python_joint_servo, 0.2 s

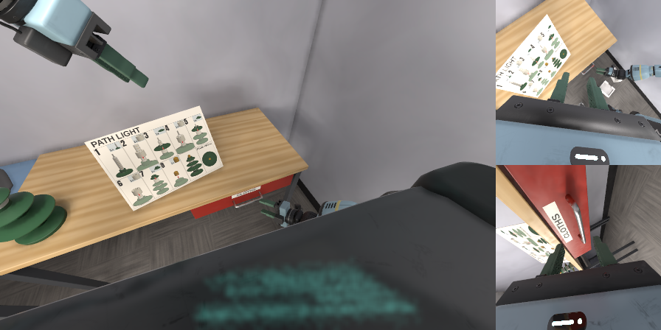R joints 44 46 -99 80 -106 -35 83, 418 -197 736, 71 64 -29, -34 -5 -94, 55. L joints 108 33 -58 104 -89 93 26, 454 83 1318, 39 -41 -83, -73 -68 -1, 35. Torso joints 511. Base. Head -17 49. Camera 96 -23 1434, 63 -19 -75, -29 -96 0
right.servo_j([0.772, 0.803, -1.729, 1.388, -1.849, -0.613, 1.455])
right.gripper.move(0.055)
left.servo_j([1.881, 0.569, -1.008, 1.814, -1.554, 1.626, 0.458])
left.gripper.move(0.035)
torso.move(0.511)
base.move(0.000, 0.000, 0.000)
head.move(-0.299, 0.849)

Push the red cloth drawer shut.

right.servo_j([0.756, 0.899, -1.722, 1.501, -1.838, -0.618, 1.414])
right.gripper.move(0.066)
head.move(-0.297, 0.847)
